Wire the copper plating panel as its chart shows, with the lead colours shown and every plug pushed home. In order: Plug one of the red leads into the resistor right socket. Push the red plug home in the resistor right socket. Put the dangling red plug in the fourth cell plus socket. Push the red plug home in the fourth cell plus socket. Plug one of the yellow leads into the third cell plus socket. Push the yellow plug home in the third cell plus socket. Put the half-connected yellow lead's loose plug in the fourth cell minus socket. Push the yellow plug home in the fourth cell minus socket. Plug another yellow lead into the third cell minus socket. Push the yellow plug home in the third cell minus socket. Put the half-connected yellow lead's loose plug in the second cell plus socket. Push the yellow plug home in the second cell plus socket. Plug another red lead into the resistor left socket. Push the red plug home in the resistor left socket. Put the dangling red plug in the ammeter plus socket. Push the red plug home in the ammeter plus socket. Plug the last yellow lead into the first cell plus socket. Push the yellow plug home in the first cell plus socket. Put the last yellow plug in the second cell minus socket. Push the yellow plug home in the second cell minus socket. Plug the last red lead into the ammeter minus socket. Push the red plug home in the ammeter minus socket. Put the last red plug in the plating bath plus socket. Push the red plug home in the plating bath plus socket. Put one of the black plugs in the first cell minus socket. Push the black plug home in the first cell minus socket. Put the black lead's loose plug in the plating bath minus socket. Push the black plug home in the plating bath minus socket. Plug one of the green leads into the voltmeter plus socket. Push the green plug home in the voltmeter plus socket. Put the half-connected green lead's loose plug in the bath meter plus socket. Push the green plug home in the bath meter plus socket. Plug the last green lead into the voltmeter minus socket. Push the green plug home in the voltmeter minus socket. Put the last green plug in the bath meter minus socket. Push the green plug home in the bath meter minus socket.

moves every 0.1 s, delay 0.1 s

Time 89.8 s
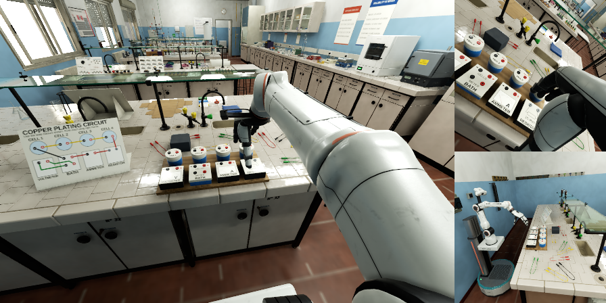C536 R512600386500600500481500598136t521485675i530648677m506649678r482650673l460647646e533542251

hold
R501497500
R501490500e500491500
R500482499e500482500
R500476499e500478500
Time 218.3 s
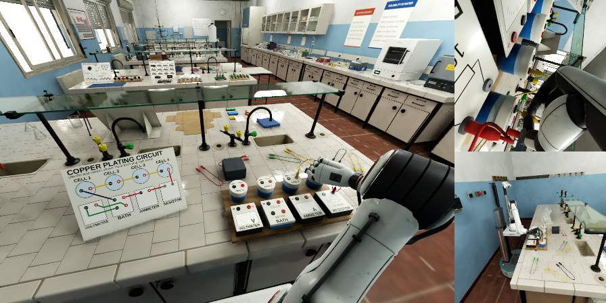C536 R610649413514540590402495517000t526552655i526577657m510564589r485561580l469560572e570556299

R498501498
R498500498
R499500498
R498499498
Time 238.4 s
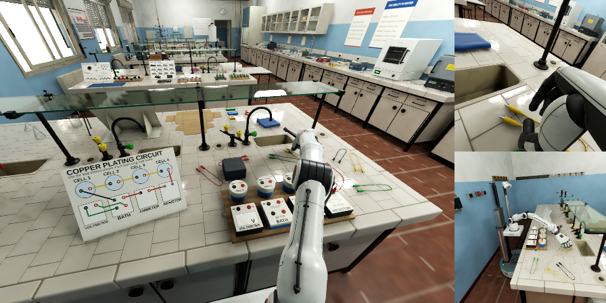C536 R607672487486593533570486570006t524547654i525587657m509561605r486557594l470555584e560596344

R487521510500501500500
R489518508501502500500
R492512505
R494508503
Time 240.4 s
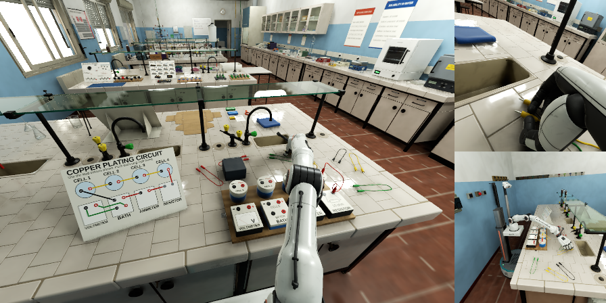C536 R602682491486593534571486569000t524552655i526579657m509562605r486557594l470555584e558604347

Ri501496499m500500496r500500496l501500496
Rt500503499m500500496r500500496l501501497
R499500499t500504498i500496498m500500496r500501496l500501497
Rt500505498i500495498m500500496l500501497
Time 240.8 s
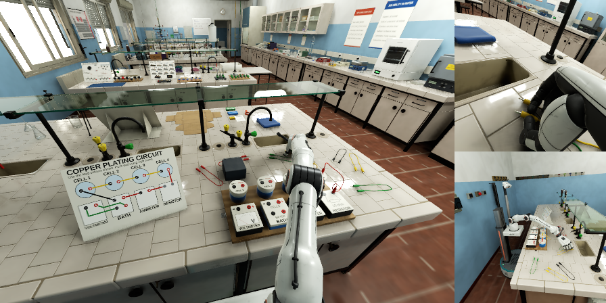C536 R602682491486593534571486569000t525552654i526578657m509562600r486557589l470556580e558604347

Rt501506498m500500496r500501497l500501497
Rt501506497i501494497m500501496r500501497
Rt501507497i501493497m500501497r500501497l500501498
Rm500501497r500501497l501501498
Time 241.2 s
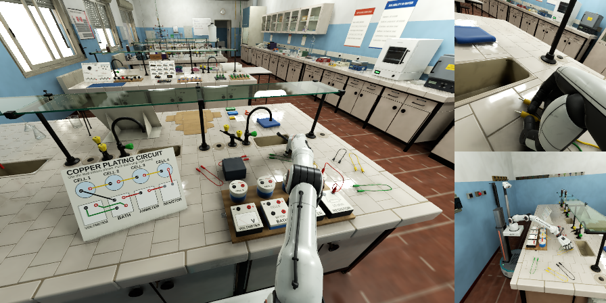C536 R602682491486593534571486569000t524552654i526578657m509562595r486559585l469558577e558604347

Rt501508496i501492496m500501497r500501497l501501498
hold
Rt501509496i502491496m500500497r500501497l500500498
hold
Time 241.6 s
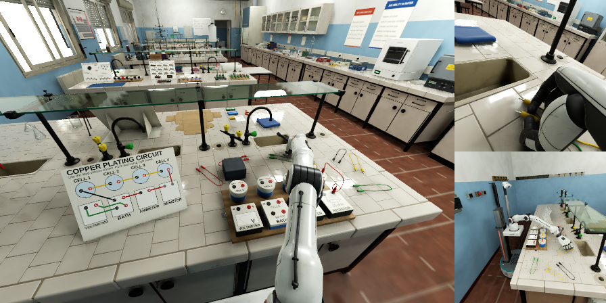C536 R602682491486593534571486569000t524552654i526578657m509564591r486560582l469559574e558604347

R499498499
R500493497
R501487494t501508496i501493496m500501499r499501499l500501499
R502478489t500505497i500496497
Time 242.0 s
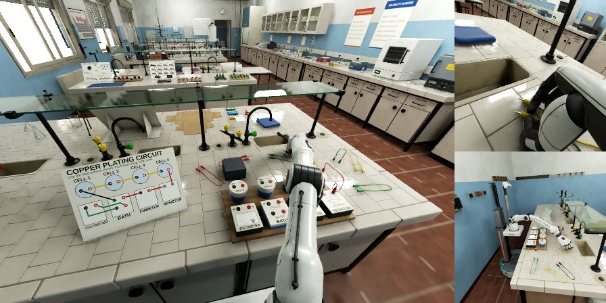C536 R602679490486593534571486569000t525552655i527578657m509564590r486560580l469559573e558601346

R503472483500499499500t500504498i500496498
R503462475498496495500t501505498
R502453471497494490500i501496498
R499445477496491484500i501495497
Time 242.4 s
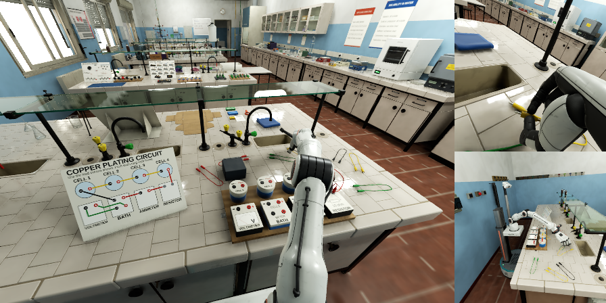C536 R604664480492594533567481572000t524552655i526578657m509564589r485561580l469560572e557583338

R497442485495488480500t501507497i501494497
R496440492494487478500i501493496
R496441494494488478500t501508496
R496442494495488479500t502509495i502492495
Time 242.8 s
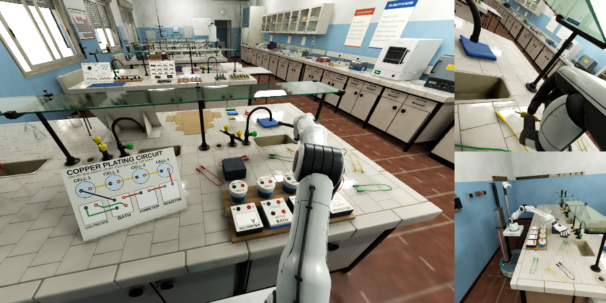C536 R605636476520594527541467585000t525552655i526578657m509564589r485561580l469560572e552572331

R496441494495488479500
R497442494495488479500t501508496i501492496
R497444494495488479500t501509496i501492496
R497445493496489479500
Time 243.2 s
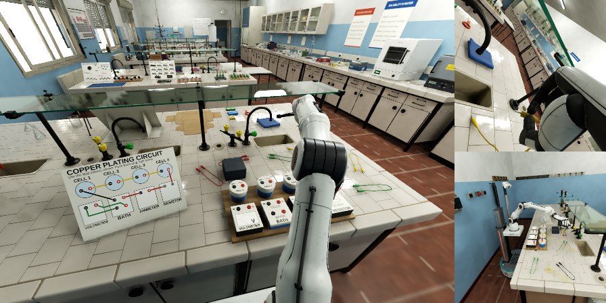C536 R605614474542587526516464592000t525552655i526578657m509564589r485561580l469560572e548565325

R497446493496489480500
R497448494496489481500
R498448494496489481500
R498449493496489481500
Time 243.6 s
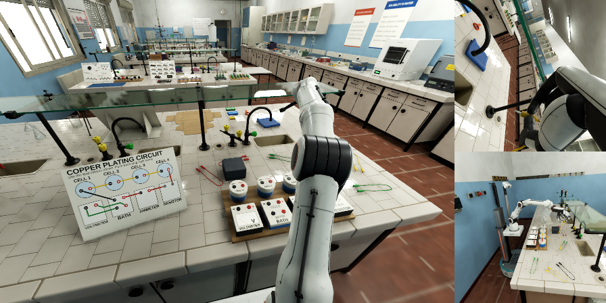C536 R605590472562572531490469594000t525552655i526578657m509564589r485561580l469560572e546560320

R499451492496489481500
R499452493496489482500
R500453493496490482500
R500455493497491483500
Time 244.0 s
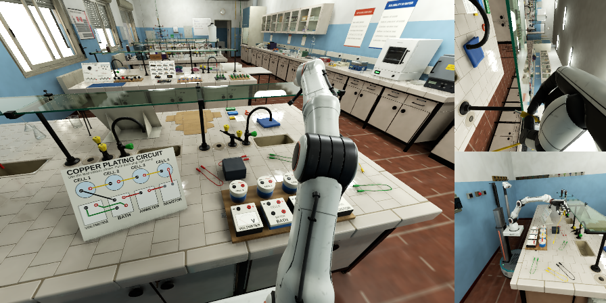C536 R606568470575555538467481592000t525552655i526578657m509564589r485561580l469560572e545558317

R500459494497491485500
R500465495497492487500
R500473495498494490500
R499479496499495492500
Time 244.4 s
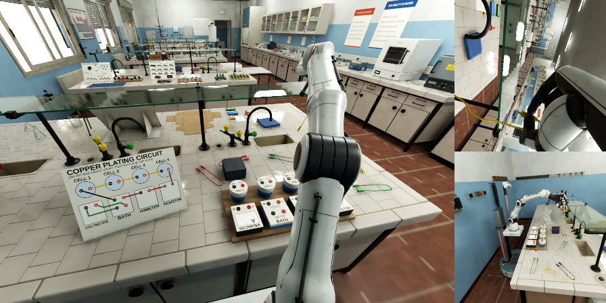C536 R606552469579541545453493588000t525552655i526578657m509564589r485561580l469560572e546557317

R499483496499496494500
R500490497499498496500
hold
R500499499t500508496i501493496
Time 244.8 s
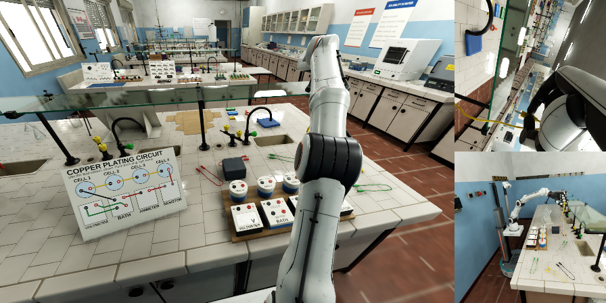C536 R606548468580536548450497586000t525552655i526578657m509564589r485561580l469560572e546558317

Rt500505498i501496498r500501499
Rt500504498r500501500
Rm500500501
Rr500500501l501499501 B493505500
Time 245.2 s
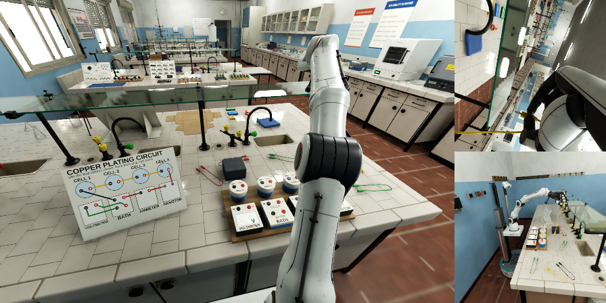C536 R606548468580536548450497586000t525552655i526578657m509564589r486561580l469560572e546558317

B481514500
Rt501505498 B469523500
Rt501506497r500500499 B463528501
Rt501505498m500500499l500500499 B463527501
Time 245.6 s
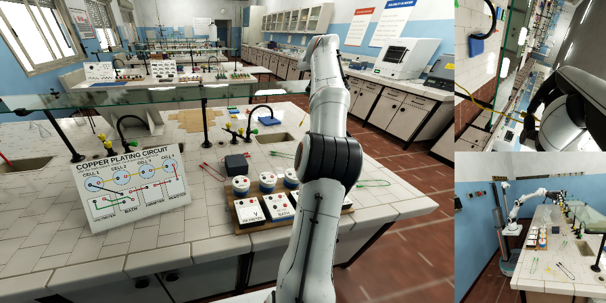C536 R606547468580536548450497587000t525552655i526578657m509564590r486561580l469559573e546557316

B470522500
Rm500499500l501500500 B482513500
hold
Rm500500501
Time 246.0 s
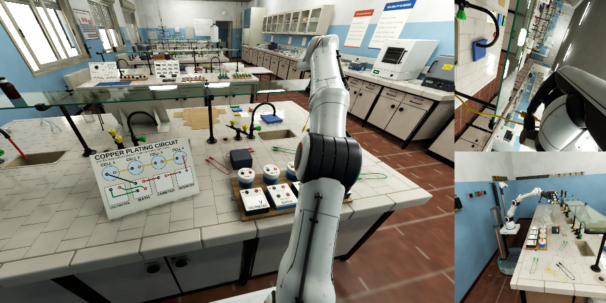C536 R606547469580536548450496586000t525552655i526578657m509563589r486561580l469559572e546557317

hold
hold
Rr500500501
hold
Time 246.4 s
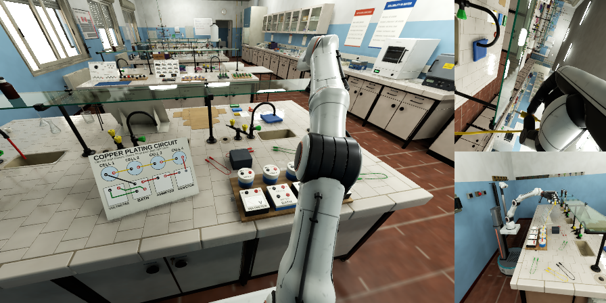C536 R606548468580536548450497587000t525552655i526578657m509564590r486561580l469559573e546558317

hold
hold
hold
hold
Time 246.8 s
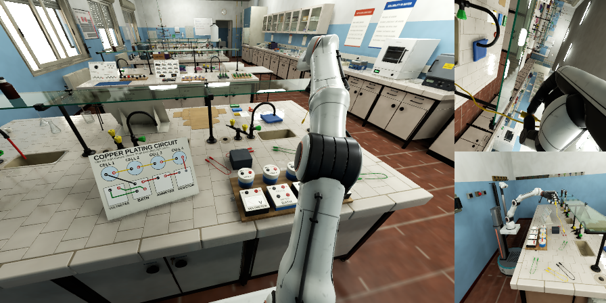C536 R606548468580536548450497587000t525552655i526578657m509564590r486561581l469559573e546558317

hold
hold
hold
hold
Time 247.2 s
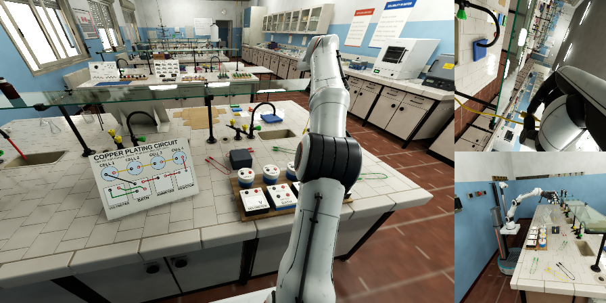C536 R606548468580536548450497587000t525552655i526578657m509564590r486561581l469559573e546558317

hold
hold
hold
hold
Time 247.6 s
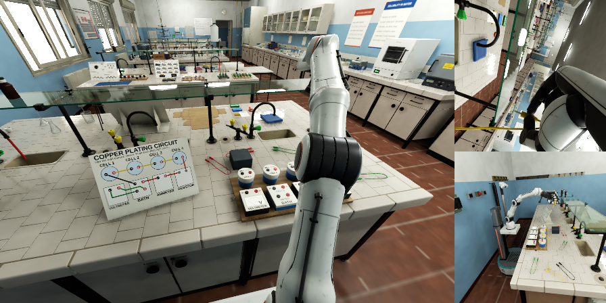C536 R606548468580536548450497587000t525552655i526578657m509564590r486561581l469559573e546558317

hold
R490503503500496500500
R480509508500492500500
R472513513500490500500
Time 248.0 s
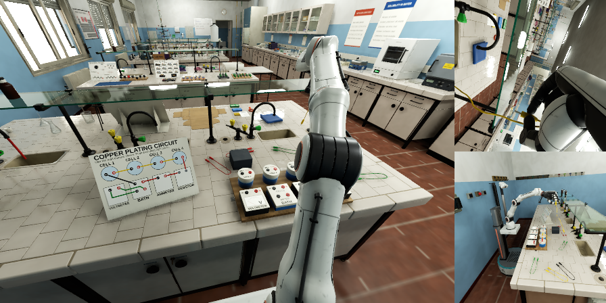C536 R602550471577536552445497583000t525552655i526578657m509564590r486561581l469559573e545557316

R468515515500488500500r499500499
R462518517500485500500t501506497i501495498
R459520519500483500500t501507496i501494497m500500499
R458521521500482500500t501508496i501493497r500501499
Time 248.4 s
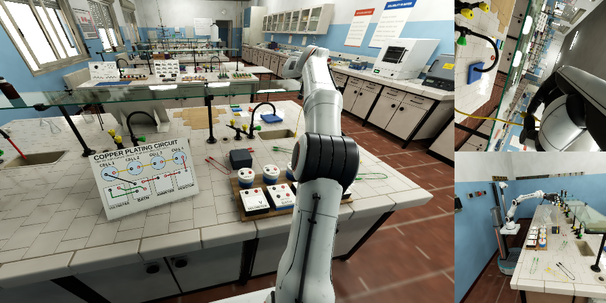C536 R585558479565536567429498571000t525552655i526578657m509564590r485561580l469559573e544557317

R458522522500482501500t501509496i501492496
R457524522500482501500
R459527521501483500500
R465537517501485501500t501510495
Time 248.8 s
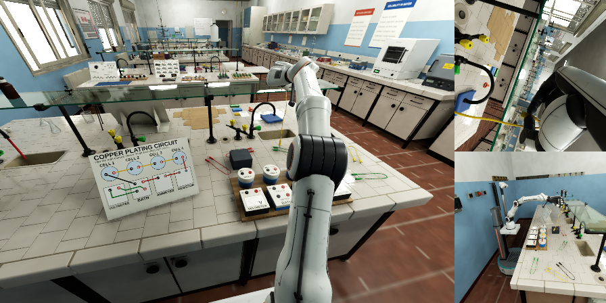C536 R566569490547536581414498551000t525552655i526578657m509564589r486561580l469559573e544562323

R474547510500489502500
R488553499497497504500
R499553489493504506500
R505543482490508508500
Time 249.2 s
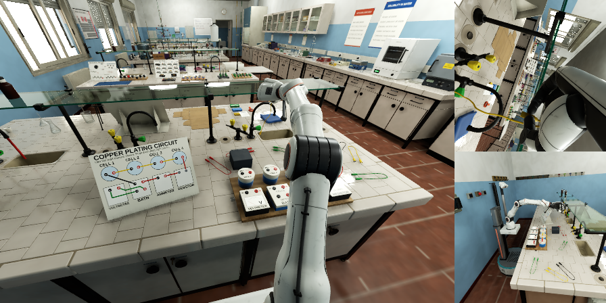C536 R559592490540543581412495547000t524552655i526578657m509564589r486561580l469559573e543562323

R506531480488510509500
R507524479487512509500
R507522479486512509500
R508522479486513510500
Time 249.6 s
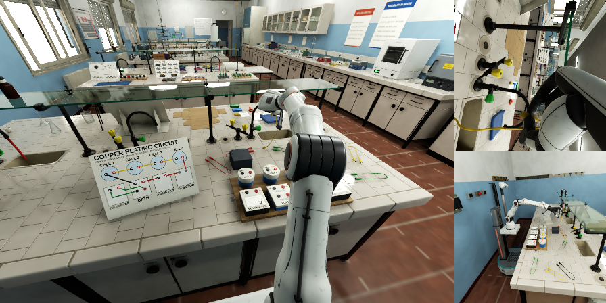C536 R563607480545564562423494563000t524552655i526578657m509564589r486561580l469559573e542559320

R509523478486514512500
R507523478487515515500
R505521478488517519500
R501518480490518523500
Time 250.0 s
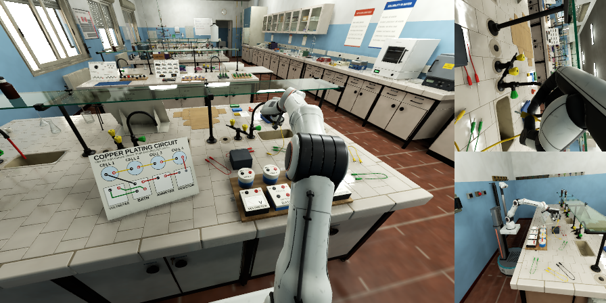C536 R565617471540582541439490578000t524552655i526578657m509564589r486561580l469559573e542559319

R498515481492518525500
R496512483493518526500
R494509484494518527500
R494508485494519527500
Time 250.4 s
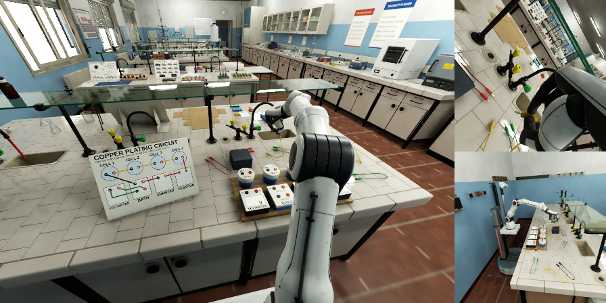C536 R562624463513596524469481593000t524552655i526578657m509564589r486561580l469559573e544558317

R494507486493519527500
R494505487493519526500
R495503487493519526500
R495501488494518525500
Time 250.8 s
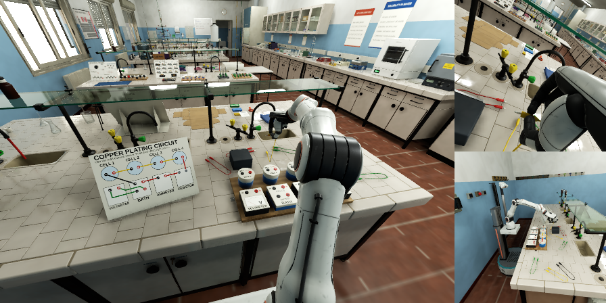C536 R558627457478596515505486599000t524552655i526578657m509564589r486561580l469559573e546556315

R496500490494518524500
R497499492494515520500
R498499493495512516500
R498498495496509512500
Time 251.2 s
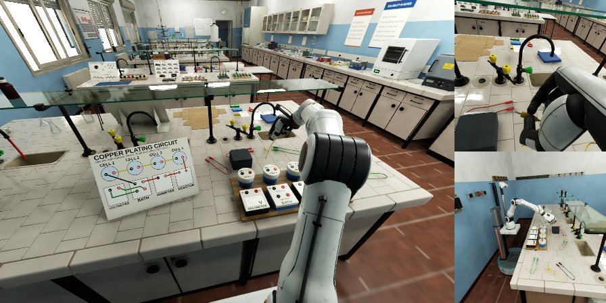C536 R555626453453587515531500595000t524552655i526578657m509564589r486561580l469559573e547555313

R499498496497507509500
R500499497498503505500
R500499498
R500499499500500500500t501507497i501494497l500501499
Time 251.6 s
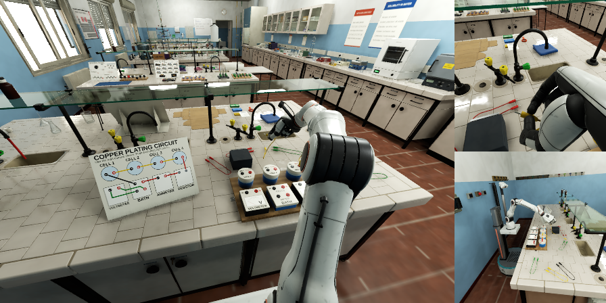C536 R555626453446583516536506593000t524552655i526578657m509564589r486561580l469559573e547555313

Rt501504498i500497498
Rl501500500
R499498499500501501500m500500501l501499501
R499498497499504506500i501496498r500500501
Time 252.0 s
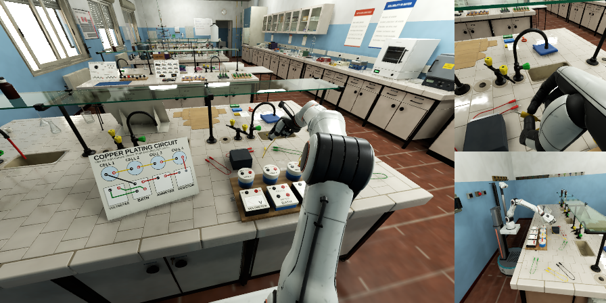C536 R554626453445582516537506593000t525552655i526579657m509564589r486561579l469559572e547555313

R500498495497508511500
R501497495495513516500
R500496494494515520500
R501496493492517524500t501505498
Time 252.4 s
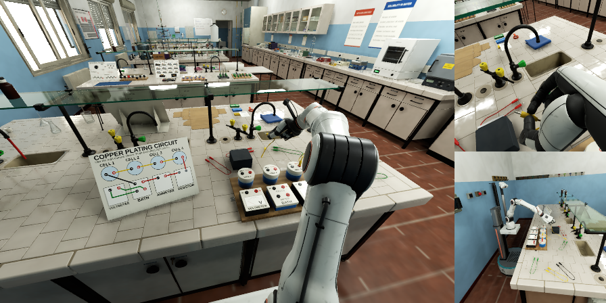C536 R554624451431569522550523584000t525552655i526578657m509564590r486561580l469559573e548554311

R503496493491519525500t501506497i501495497r500500499
R505496493491520526500t501507497i501494497m500500499
R505495494491520526500t501508496i501493496
R507495494490520527500t501509496i501492496
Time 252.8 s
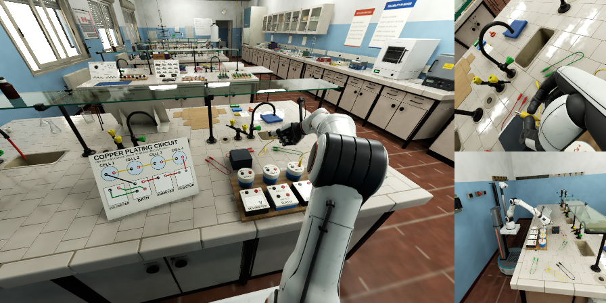C536 R555621450417539541556559558000t525552655i526578657m509564589r486561580l469559573e549553309

R507496494490519527500
R509497493490519526500
R510496493490519526500
R511496493490518527500
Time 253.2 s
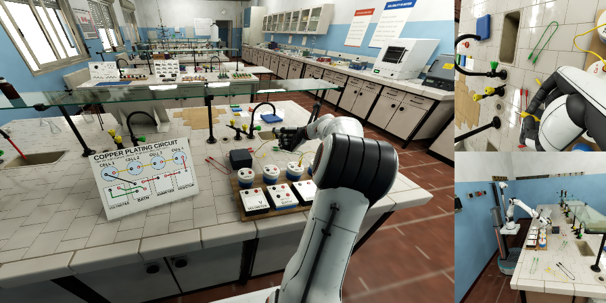C536 R560618449422513561540586531000t525553655i526578657m509564589r486561580l469559573e550552306

R512498492490518527500
R513499492489518527500
R512499492489517527500
R512501491489517526500
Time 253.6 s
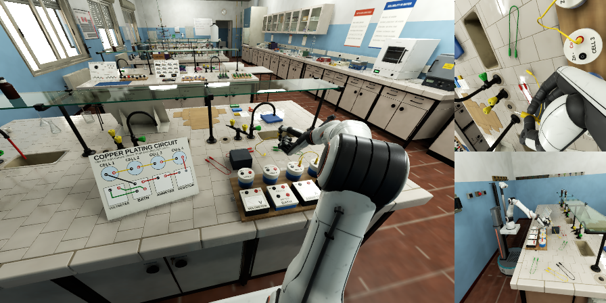C536 R566617447438498578510599511000t525553655i526578657m509564589r486561580l469559573e551551304

R512501490489517527500
R512501489489517528500
R513502489489516527500
R512504489489516527500
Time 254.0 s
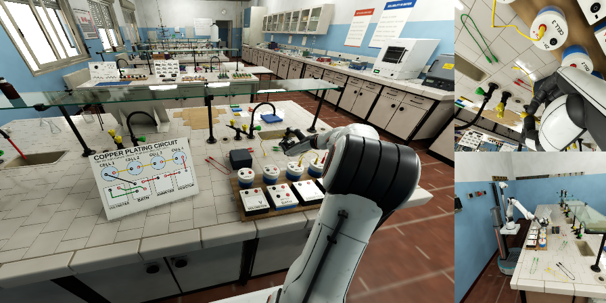C536 R573618444464492593470595496000t525553655i526578657m509564589r486561580l469559573e552550301

R511504488489516528500
R510504487489515528500
R509503487490515528500
R508504486490514529500
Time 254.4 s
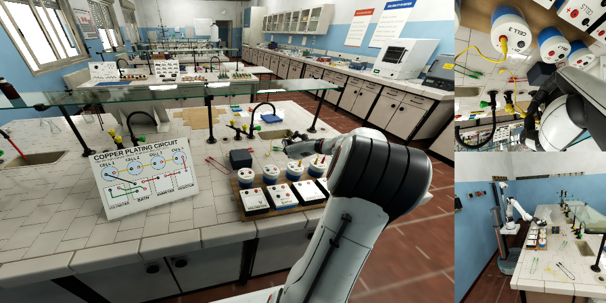C536 R580621438493501600427569495000t525553655i526578657m509564589r486561580l469559573e552549298

R507504485490514529500
R506504486489513529500
R505504486490513529500
R504506486490512529500
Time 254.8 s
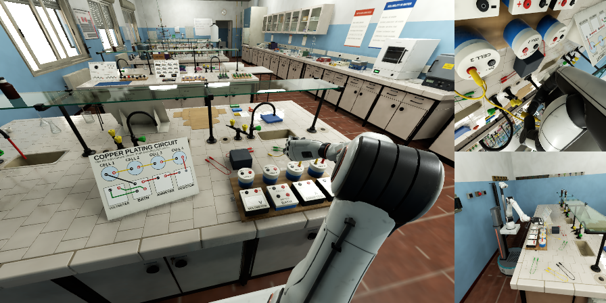C536 R583624433509516598406535503000t525553655i526578657m509564589r486561580l469559573e552548296

R503509486491511527500
R502517489493509522500
R501525492496506515500
R500528495498503509500
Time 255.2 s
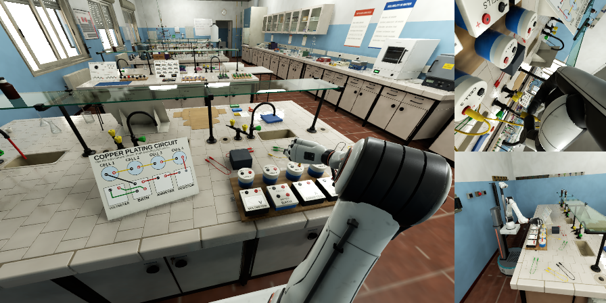C536 R584634428514532594401501515000t525553655i526578657m509564589r486561580l469559573e555549296

R500524497499502505500
R500515498
hold
hold
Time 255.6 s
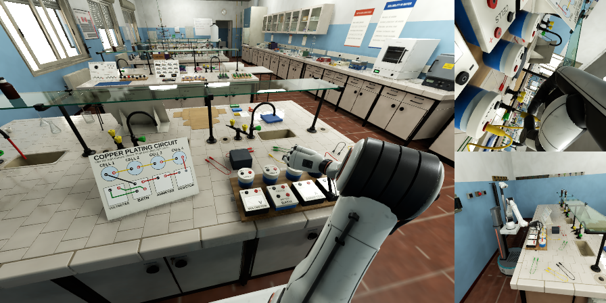C536 R585639427514533593401498516000t525553655i526578657m509564589r486561580l469559573e557551299

Rt502507496i501494497l500501499
Rt501504498i500496499
Rl501500500
R500501499m500500501
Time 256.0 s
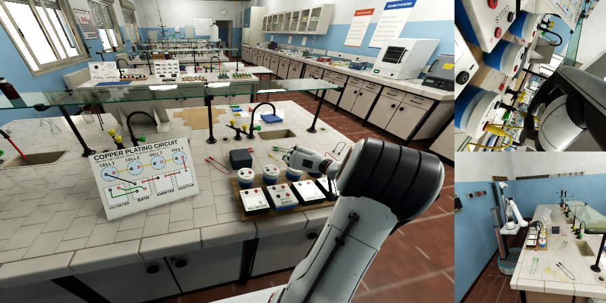C536 R585639427514533593401498516000t525552655i526578657m509564589r486561580l469560572e557551299

R500504499i501497498
R500505499499500500500
R500504500
R500504500
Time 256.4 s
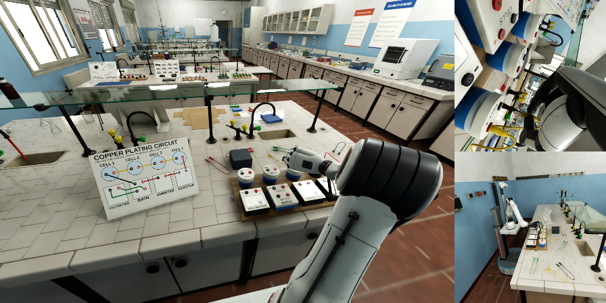C536 R585641427514534593401499516000t525552655i526578657m509564590r486561580l469559572e558551300

R500505499
R500505499499500500500
R500505499
R500504499
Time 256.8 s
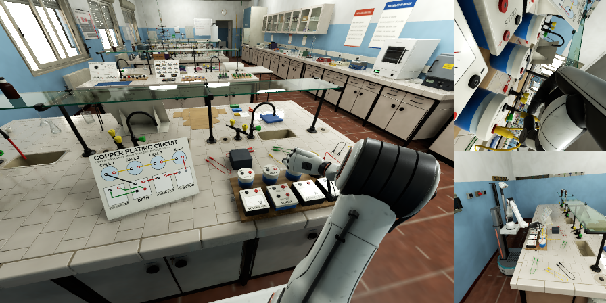C536 R585644427514535593401499516000t525552655i526578657m509564590r486561580l469559572e558552301

R500504499
R500504499
R500505499
R500505499
